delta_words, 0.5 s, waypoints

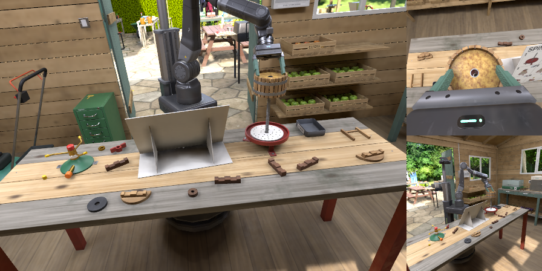R 268 310 1050, 6 79 -61, -99 -1 -10, 101. Base. Camera 663, -3 50 87, 100 7 0

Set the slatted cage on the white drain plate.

R left 1 down 2 near 3 tipnear 1 tipright 1 open 8
